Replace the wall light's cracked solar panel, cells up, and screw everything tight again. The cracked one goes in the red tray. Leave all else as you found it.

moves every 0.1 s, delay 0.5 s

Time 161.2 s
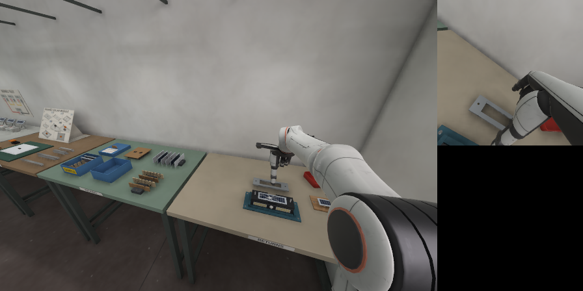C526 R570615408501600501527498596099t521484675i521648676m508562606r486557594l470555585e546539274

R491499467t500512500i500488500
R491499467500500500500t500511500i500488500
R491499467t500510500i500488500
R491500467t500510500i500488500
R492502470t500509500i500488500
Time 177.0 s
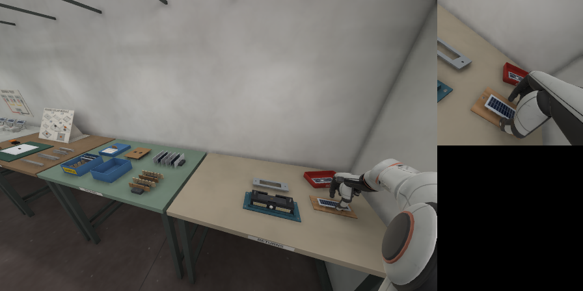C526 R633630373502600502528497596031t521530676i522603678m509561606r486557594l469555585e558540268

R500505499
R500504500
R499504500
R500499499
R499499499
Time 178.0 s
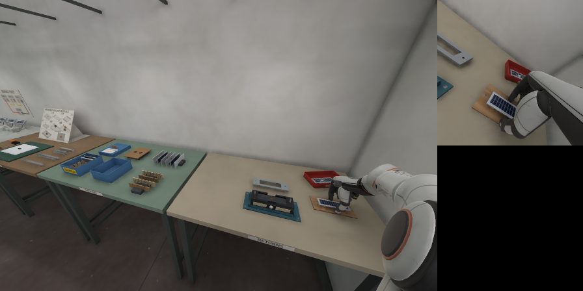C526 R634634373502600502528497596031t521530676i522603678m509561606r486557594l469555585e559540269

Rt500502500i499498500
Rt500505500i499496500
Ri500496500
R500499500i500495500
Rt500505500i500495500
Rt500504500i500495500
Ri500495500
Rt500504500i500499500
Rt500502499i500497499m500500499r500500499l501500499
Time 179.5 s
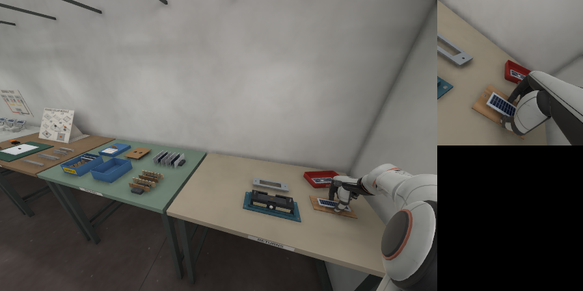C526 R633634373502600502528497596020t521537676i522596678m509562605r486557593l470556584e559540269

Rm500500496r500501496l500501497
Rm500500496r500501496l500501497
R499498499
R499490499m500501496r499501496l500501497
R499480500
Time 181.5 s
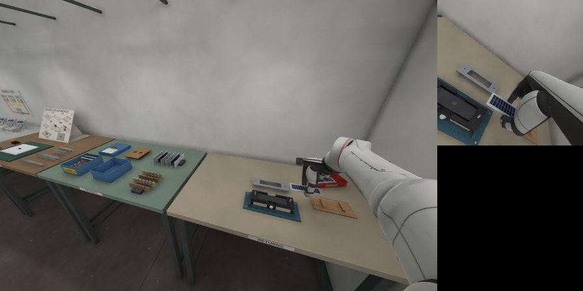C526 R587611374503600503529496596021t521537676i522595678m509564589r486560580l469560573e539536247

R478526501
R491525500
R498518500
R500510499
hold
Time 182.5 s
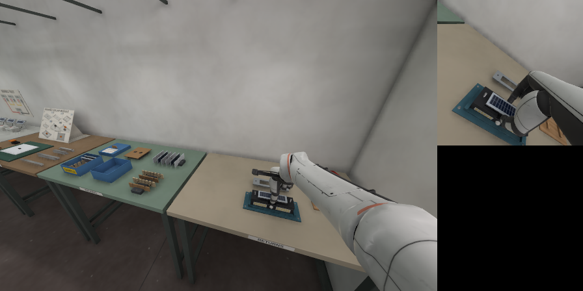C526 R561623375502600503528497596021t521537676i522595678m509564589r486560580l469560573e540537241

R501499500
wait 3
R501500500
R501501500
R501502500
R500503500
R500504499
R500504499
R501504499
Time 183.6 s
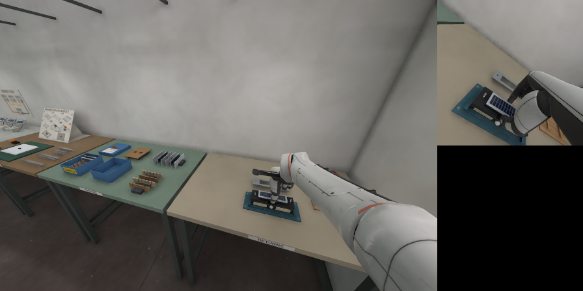C526 R561624375502600503528497596021t521537676i522595678m509564589r486560580l469560573e540537241

R501504500
R500504500
R500499500
hold
hold
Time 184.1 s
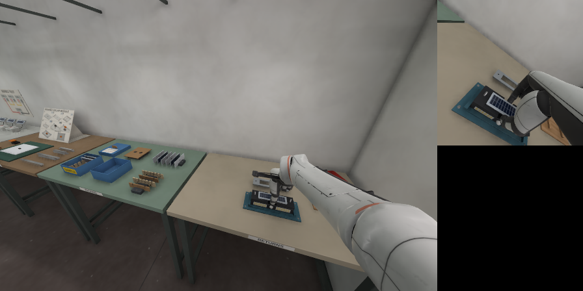C526 R562626375502600503528497596021t521537676i522594678m509564589r486560580l469560573e540537242

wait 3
Ri501491498r499501499
R500500499t500505499i500496499r500501500
Rt500499500i500501500r500499500
Rr500499500
Rt500498500i500501500
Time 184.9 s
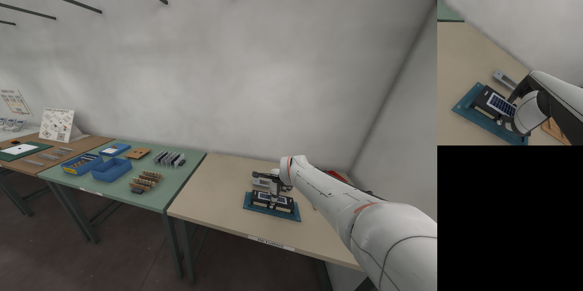C526 R561626375502600503528497596022t521536676i521596678m509564589r486560580l469560573e540537242

Rt500498500i500502500
Rt500496500i500503500
Rt500495500i500506500m500498507r500498503l500500503
Ri500504500m500497510r500498508l501497507
Rt500498500m500497511l502495506
Rm499500509l501497506
R501496500r500500503l500500504
R501491500m500501503r500500503l500501504
R500485499m500501502r500500503l500500503
R500480499r500500503
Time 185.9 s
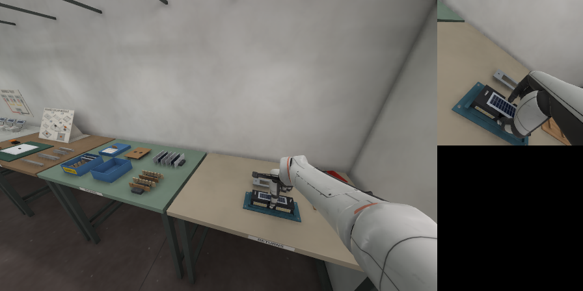C526 R561626375502600503528497596029t521531676i521602678m509561597r486557585l469558577e540537242

R500479500r500500503l501499501
R500482500m500500501r500500503
R500488500
R500494499
hold
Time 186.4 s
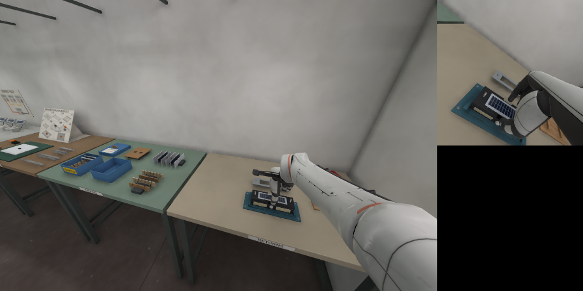C526 R561622375502600503528497596030t521530676i521602678m509562604r486557591l469556584e540537240

hold
R501500500
Rt500499501i500503501m500500502
Rt500488502i501514502m499502517
Rt500472502i505529502m498516547
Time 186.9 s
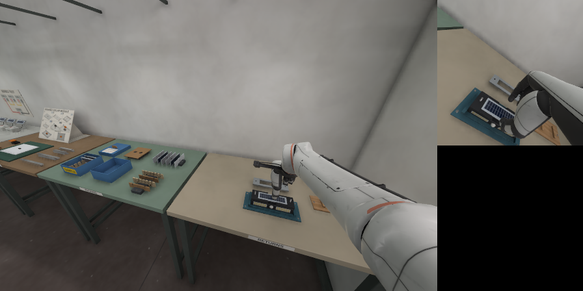C526 R561615375502600503528497596030t521530676i521602678m509562605r486557594l470555584e540537240

Rt501466500i508533500m496555566
Rt501466497i507527498m500584552
Ri508518496m502559525
Rm503534502
Rm502513499
hold
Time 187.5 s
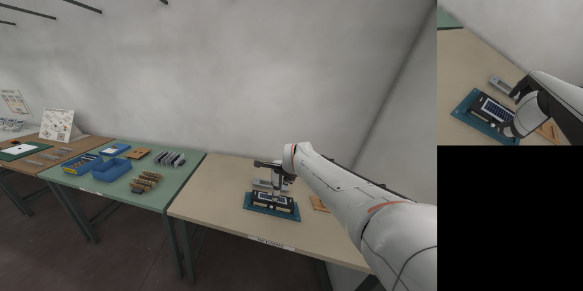C526 R562615375502600503528497596078t521505679i526631681m507578654r486557594l470555584e540537240

Ri500503499
Rm500501500
R500499500t500506501i500499500m500498500
R502500506t500512501i500492500m500492500
R504500514t499515501i500489500m500488500
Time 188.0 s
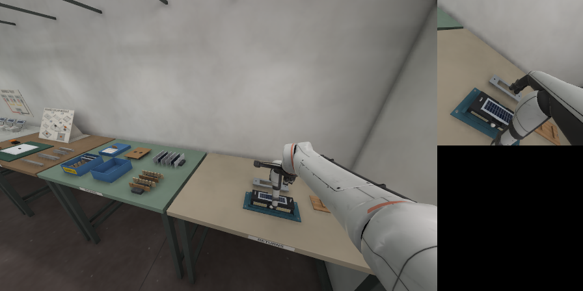C526 R562615375502600503528497596136t522484675i534646678m509648678r486557594l470555584e540537240

R507500524t499513500m500488500
R509499531t500512500i500492499m500488500
R511500537t500513500i500488500m500488500
R513500542500500500500t500514500i500488500m500488500
R513504543t500512500i500488500m500488500
R512509540t500503500i500489500m500488500
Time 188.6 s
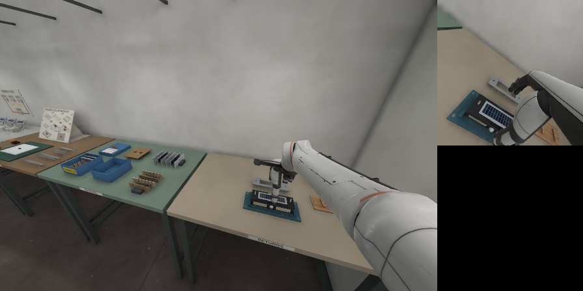C526 R563615381502600502528497596115t521500677i533635678m509638678r486557594l470555584e541537246

R509516529t500502500i500495500m500495500
R506521518t500502500i500495500m500495500
R503521508t500502500i500499500m500499500r500500499
R501516501501500500500t500499500m500498500r499500500
R500508498t500501500i500499500
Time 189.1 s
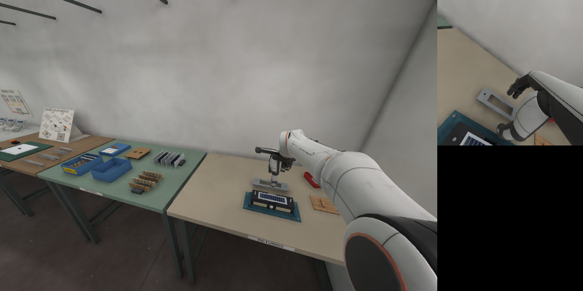C526 R569617403501600501528499596079t521518677i533618678m509619678r486557594l470555584e545538269

Rt500505500i500497500m500497500r500500498l500500499
Rt500501500i500499500m500499500r501500500l500500501
Rt500501500m500499500
Rt500499500r500500501l500500501
hold
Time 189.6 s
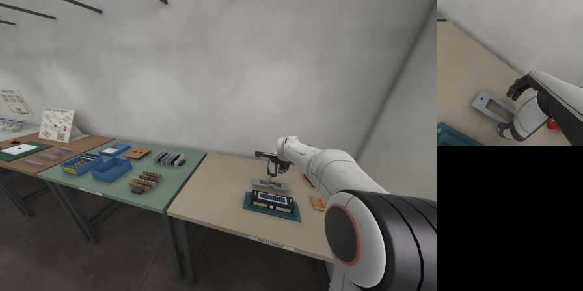C526 R571626408501600501528499596075t521518677i533614678m509615678r485557594l470555584e547540276

hold
R500504499t500502500i500499500m500499500
R500510499t500507499i500497500m500496499r500500498l501500498
R500515499t500503500i500499500m500498500r499500500l501500499
R500514499t500499500r500500501
R500511499m500501500l500500501
R500508499
hold
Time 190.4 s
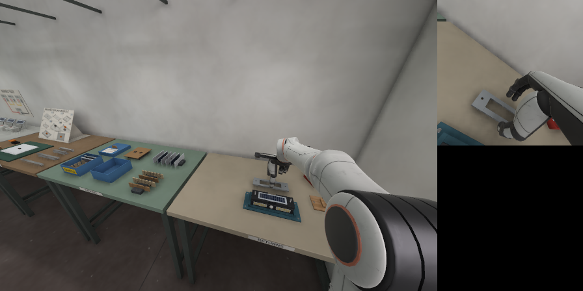C526 R571628408501600501528498596070t521521677i533613678m509613678r486557594l470555585e547540276

hold
hold
Rt500505500i500495500m500495500
hold
Rt500505500i500495500
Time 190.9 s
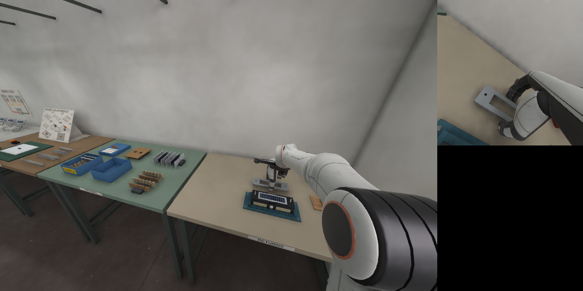C526 R571634408501600501528498596068t521522677i533612678m509611678r486557594l470555585e547540277

Rt500504500i500495500m500496500
Rt500504500i500495500m500496500
Rt500499500i501500500m500495500
Rt500505500i500499500m500499500r500500499l500500499
Rt501511498i500496499m500497499r500500496l501501497
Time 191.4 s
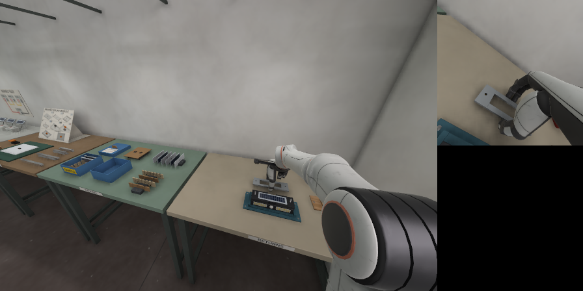C526 R571634408501600501528498596059t521526677i533607678m509607678r486557594l470555585e547540277

Rt501517497i499493499m500496498l501501496
Rt501515497m500494498r500500496l501501496
Rt501515498i499491499m500492498r500500496l501501496
Rr500500496
Rr500501496l500501497
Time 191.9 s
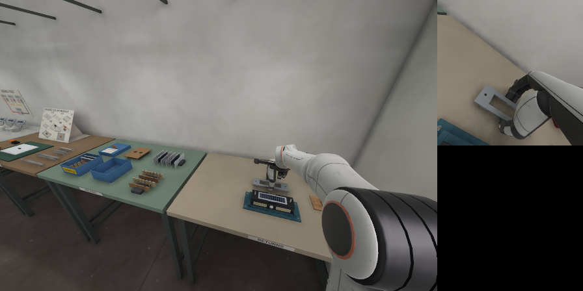C526 R571634408501600501528498596056t522527677i534605678m509605678r486557593l470555584e547540277

Rr500501496l500501497
hold
R500495499r499501496l500501497
R500487499
R500476499r499501497l500501497
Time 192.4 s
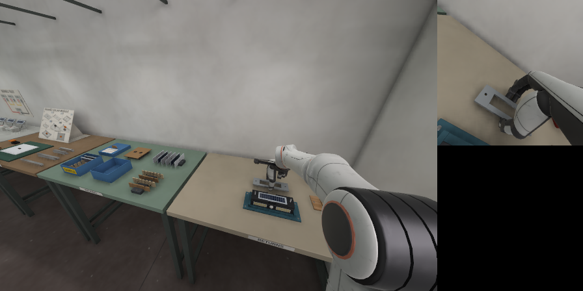C526 R571634408501600501528498596055t522528677i534604678m509604678r486557586l470557578e547540277

R499467497
R497466489r500502498
R494470478
R492478469
R490488464
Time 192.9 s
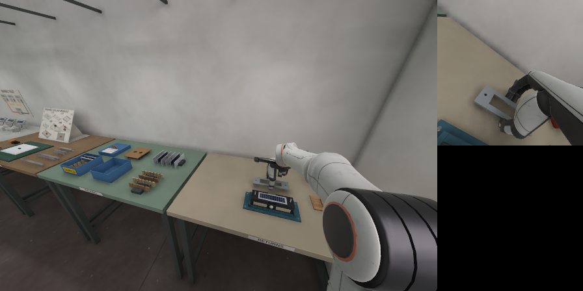C526 R571629408501600502528498596055t522528677i534604678m509604678r486558581l469559574e547540276

R489495460
R489499460
R489500461
R490501464
R492503472
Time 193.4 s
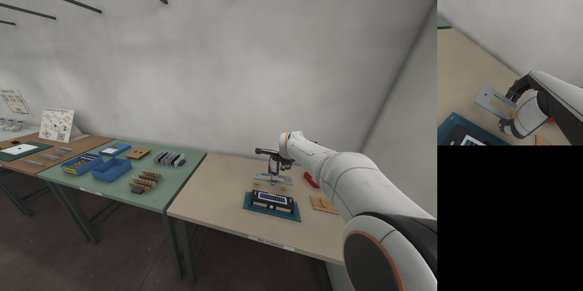C526 R567616396502600502528497596055t522528677i534604678m509604678r486560580l469559572e544537261

R496508483
R498510492
hold
hold
hold
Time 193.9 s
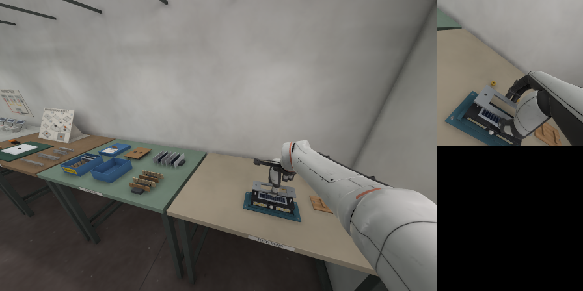C526 R561617376502600503528497596055t522528677i534604678m509604678r486560580l469559572e540537242

hold
hold
R501500500
R501501500500501500500
R501502500
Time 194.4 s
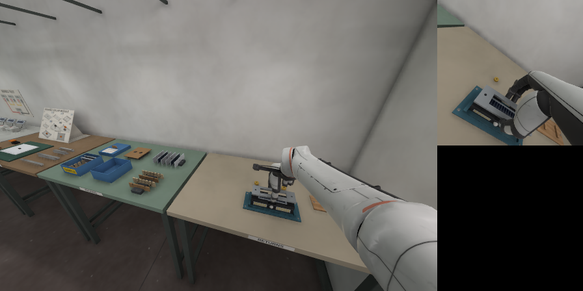C526 R561619375501600502528498596055t522528677i534604678m509604678r486560580l469559572e540537241

R500503500
R500504500
R500504499
R500504499
R501504499
R501504500
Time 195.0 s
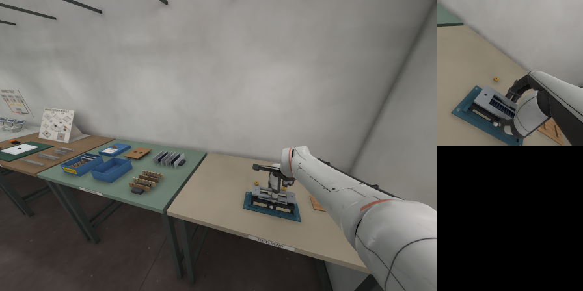C526 R561620375502600501529498596055t522528677i534604678m509604678r486560580l469559572e540537241

R500504500
R500504499
R500504499
R500504499
R500504500
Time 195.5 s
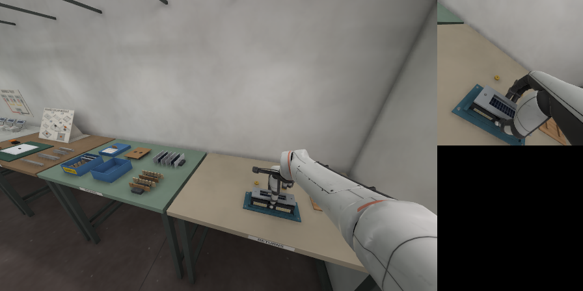C526 R561623375501600501529498596055t522528677i534604678m509604678r486560580l469559572e540537242

R500499500
hold
hold
R501500499
hold
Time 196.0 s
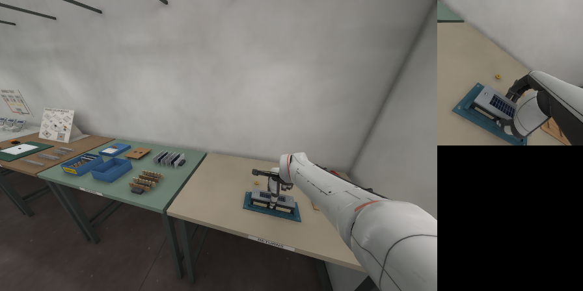C526 R561625375502600502529498596055t522528677i534604678m509604678r486560580l469559572e540537242

hold
Ri500493499r499501499
Rt500507499i500497499m500497499r500501500
Rt500499500i499500500m500501500r500499500
Ri500501500r500499500
Rt500498500i500502500m500502500
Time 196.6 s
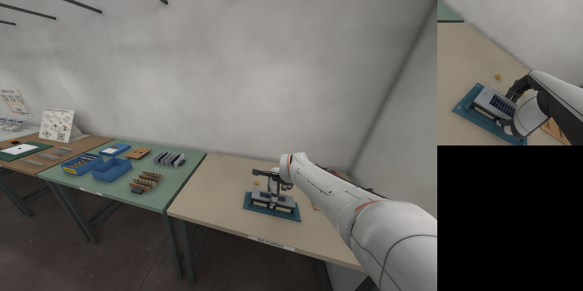C526 R561625375502600502529498596058t521526677i534605678m509606678r486559580l469559572e540537242

Rt500498500i500502500m500502500
Rt500497500i500503500m500503500
Rt500496500i500505500m500504500r500498503l500499502
Rr500498508l501497508
Rl500498506
hold
R500496500r500500503l501498504
R500492500r500500503
R500486500r500500503l501499504
R500480499r500500503
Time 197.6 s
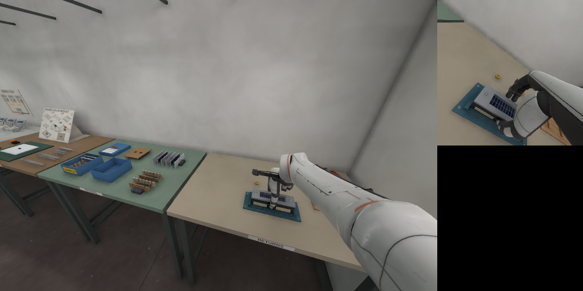C526 R561625375502600501529498596067t521522677i534611678m509611678r486557585l469557577e540537242

R501479499r500500503l500501502
R501481500r500500503
R500489500
R500495500
hold
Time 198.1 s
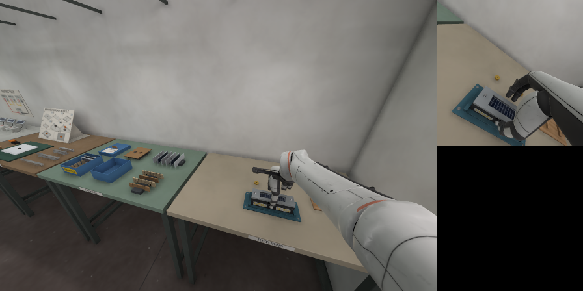C526 R561620375502600502529498596068t521521677i534611678m509611678r486557591l470555583e540537241

hold
hold
Rt500499500i499502500m500499500
Rt500490501i497512502m498484493
Rt500477501i493525501m498459467
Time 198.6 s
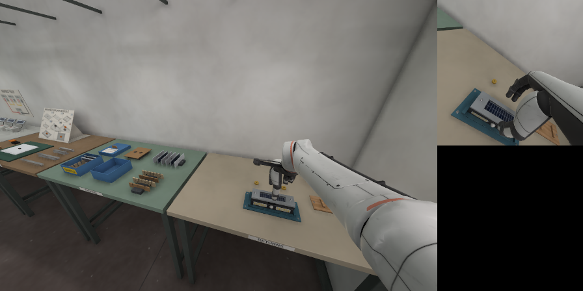C526 R561614375502600502529498596068t521521677i534611678m509611678r486557594l469556584e540537240

Rt500472500i490531498m499454441
Rt500473497i491521497m500471445
Ri497513497m501491467
Rt500492498i498505498m501499485
Ri499502499m501500492
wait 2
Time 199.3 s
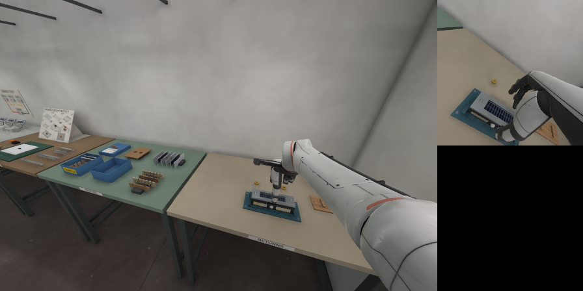C526 R561614375502600502529498596085t521496678i525641678m507565631r486557594l469556584e540537240

hold
hold
hold
hold
R507500506t500506502i499495502
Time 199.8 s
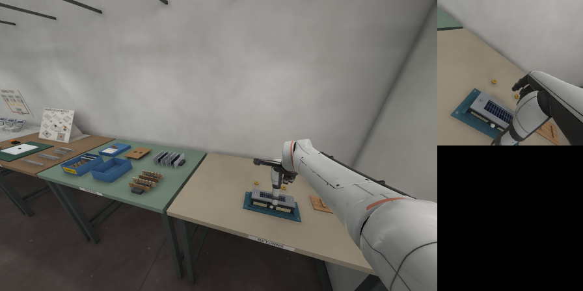C526 R561614375502600502529498596099t521484675i522648676m509562606r486557594l469556584e540537240

R514500513t500512502i499486502
R521500520500497500500t500516501i500482502
R527499525501493500500
R530500528501489500500t500509499i500491499
R530501528502485500500t500510500i500489500
R529504528502482500500t500514500i500489500
R528508527502482500500t500513500i500487498
R525518524502483500500t500511500i500489493
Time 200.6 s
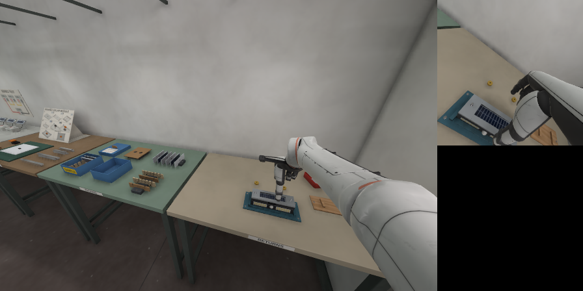C526 R570614383501600501524498597074t521500677i521630678m509562606r486557594l469556584e542536251

R521526520503485500500t500509496i500488485
R515532513502491500500t500509488i502488481
R509533507t501510482i502489486
R503527502501499500500t501505487i502491494
R500519499t501504491i501498499
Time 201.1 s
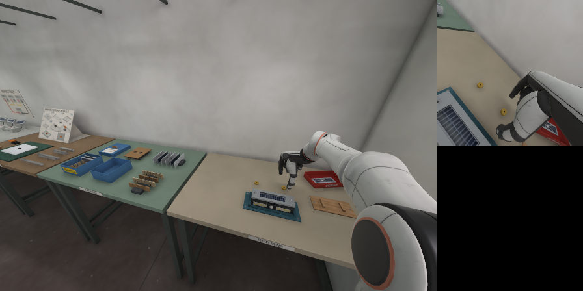C526 R584618399501600503492497600048t521517676i521612675m509562606r486557594l469556584e551539272

R499510498t501505495i500497500
Rt501504496
Rt501503498
Rt500502499
Rt500503500
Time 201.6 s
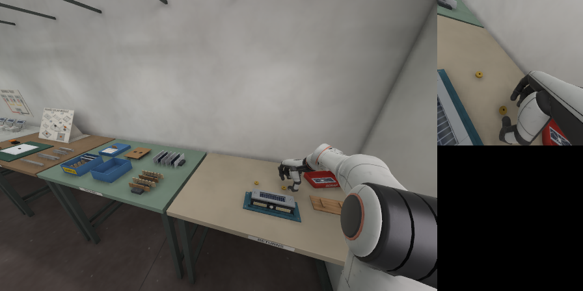C526 R589633403500600504483496598028t523530659i524596657m509562606r486557594l469556584e556542280

Rt500503499i500498499
Rt501505499i501495498m500500497r500500498l501500498
Rt500501499i500499499m500500499r499500500l501500500
Rt501501500i500501500m500500501r500500501
Rt500500501r500500501
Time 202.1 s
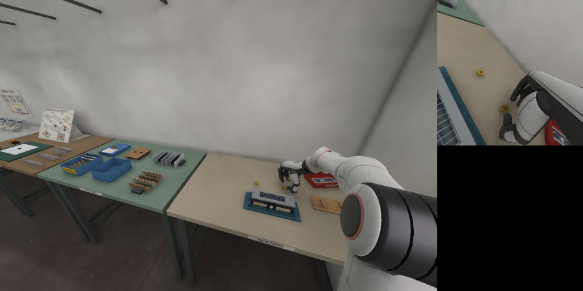C526 R589634403500600504483496598021t523536655i524595657m509562606r486557594l469556584e556542280

R500501500i500500501m500500501
R499506500t500502499i500497499m500500498r500500498l500500499
R499510500t500501500i500499500m500501500r499500500l500500501
R500512500t500501500r500500501
R500511499i500501501m500500501r500500501l500500501
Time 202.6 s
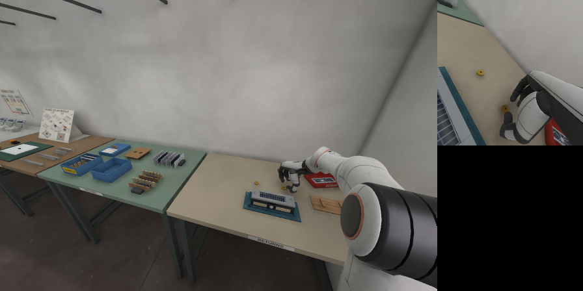C526 R589634403500600504483496598018t524538654i524594656m509562605r486557594l470556584e556542280

R500509499
R500505499
hold
hold
Rt500503500i500497500
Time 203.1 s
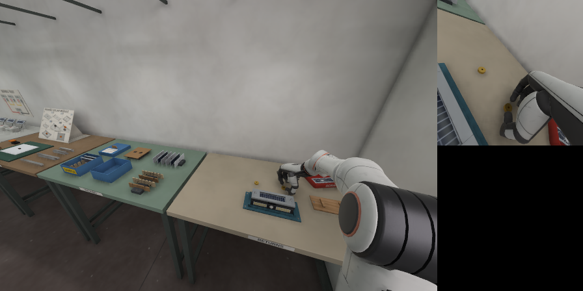C526 R589640403500600504483496598017t524539655i524593656m509562605r486557594l470556585e557543282

Rt500505500i500495500
Ri500495500
Rt500503500i500495500
Rt500502500i501495500
Rt500498500i500499499
Rt501500499i501498498m500500498r500500498l501500498
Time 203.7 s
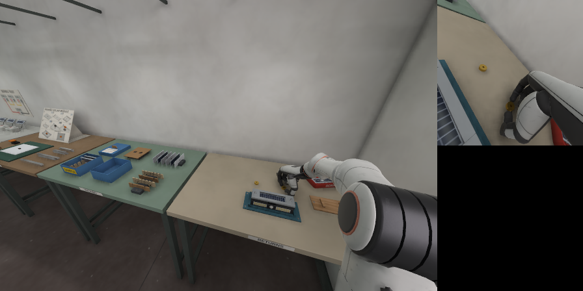C526 R589641403500600504483496598011t524543655i525590657m509562605r486557594l469556585e557543282

Rt501502498i501497498m500499495r500500496l501501496
Rr500500496
Rt500504499i500496499m500500495r500500496l501501496
Rt500504499m500500495r500500496l501501496
Ri500496499r500500496
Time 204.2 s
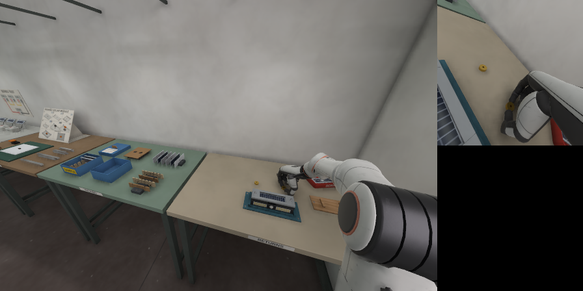C526 R589641403500600504483496598010t524543654i525587656m509562604r486557593l470556584e557543282

Rt501504499m500500496r500501496l500501497
Rm500500496r500501496l500501497
Rt501505499i501496499m500500496r500501496l500501497
Rm500501496r500501496l500501497
R499498499
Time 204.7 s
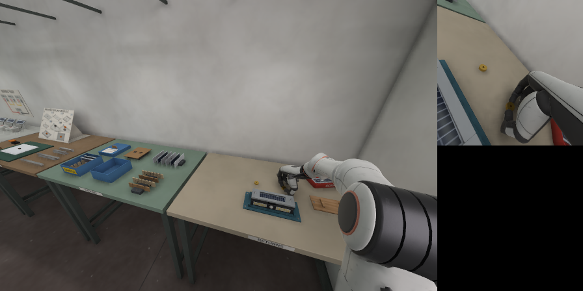C526 R589641403500600504483496598008t524544654i525586656m509561597r486557587l470557578e557543282

Rm500502498r499502498l500501498
hold
hold
R500490499i500495498m500501499r500502499
R500479498
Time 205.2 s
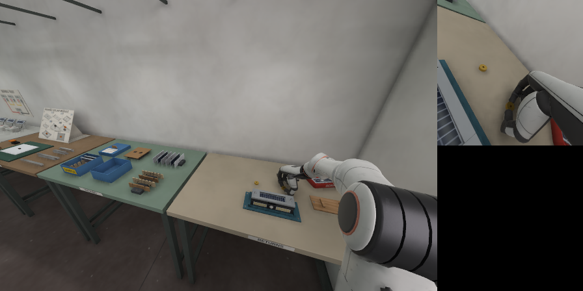C526 R588641403500600504483496598008t525545654i525586657m509562591r486558581l469559574e557543282

R499467495
R498462490500499500500
R495462476500498500500
R491470462500498500500
R488482453500498501500
R487493451499498501500
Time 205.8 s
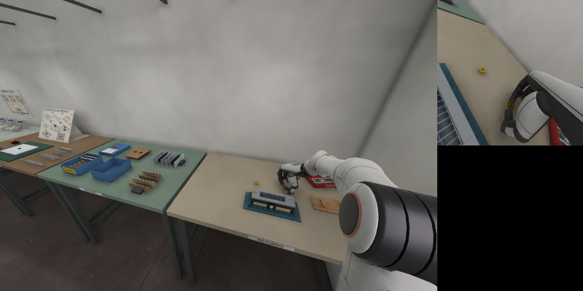C526 R588635403500600504483496598009t525545654i525586657m509564589r486561580l469560572e555542279

R488499453499498500500
R490500461499498500500
R493504472
R496507484
R498506493
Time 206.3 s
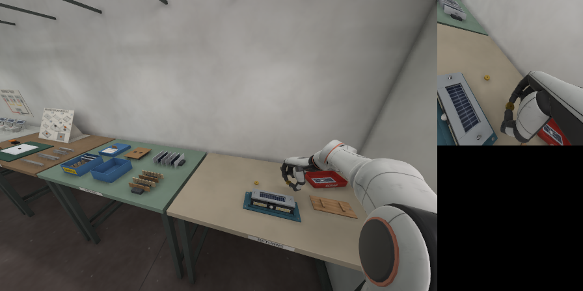C526 R584621385500600506480494598009t525545654i525586657m509564589r486561580l469560572e546537260

hold
R500500499
hold
hold
hold
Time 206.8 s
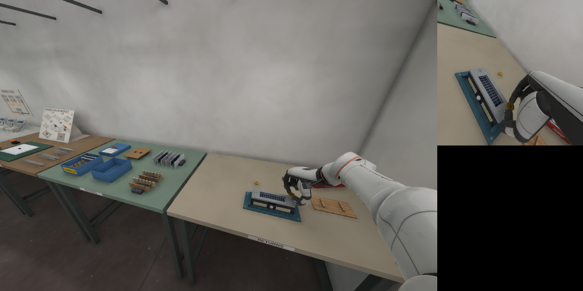C526 R580622370500600506478494597009t525545654i525586657m509564589r486561580l469560572e541536250

R500500500499500500500
R500501499
R501502499
R501503499
R500504500
R500504500
